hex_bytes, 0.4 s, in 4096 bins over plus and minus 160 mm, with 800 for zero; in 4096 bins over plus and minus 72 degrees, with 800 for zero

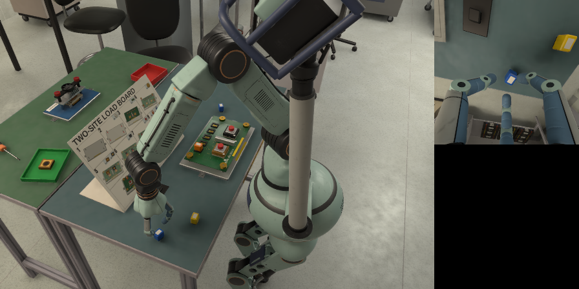R -186 918 623, 0 100 1, 79 0 -61, 42, tips 0 -29 147, 25 15 147, -25 14 147. Base. Camera 987, 0 68 73, 100 -1 0

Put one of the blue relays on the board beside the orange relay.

7F2803836800800800B49800800800800800800800800800800800800
